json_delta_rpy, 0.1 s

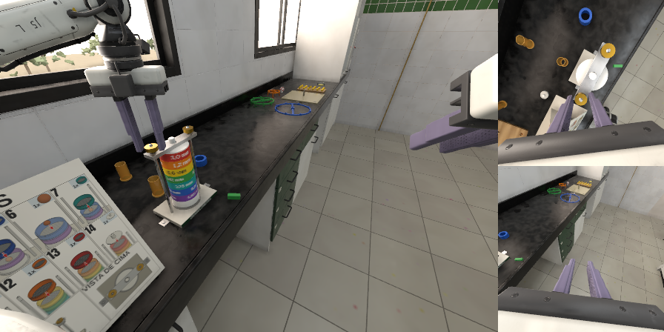R 510 -103 1228, 73 16 -67, 21 -98 0, 30. L 421 424 1145, 0 0 -100, 54 -84 0, 39. Base. Head 25 34. Camera 150 38 1366, 75 35 -57, 43 -90 0

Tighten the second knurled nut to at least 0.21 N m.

{"left": {"position": {"x": 0.0, "y": -0.4, "z": 0.5}, "rotation": {"roll": 0.0, "pitch": -0.1, "yaw": 11.4}}}
